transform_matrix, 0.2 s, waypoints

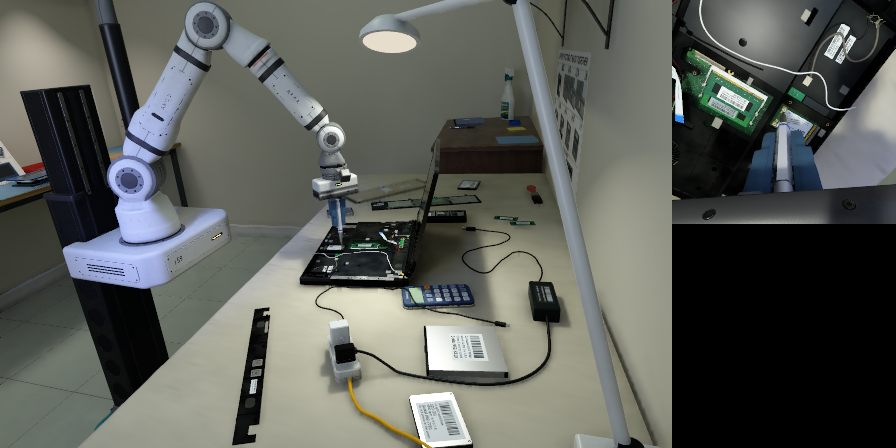R 499 219 96, 0 0 -100, -69 -73 0, 11. Base. Camera 962 -798 505, -39 85 -35, 92 39 -9
matrix: 0.728 -0.685 0.000 0.499 -0.685 -0.728 0.001 0.219 0.000 -0.001 -1.000 0.096; gripper: 0.011
base: 0.000 0.000 0.000

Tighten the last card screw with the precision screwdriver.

matrix: 0.973 -0.229 0.000 0.498 -0.229 -0.973 0.001 0.216 0.000 -0.001 -1.000 0.096; gripper: 0.000
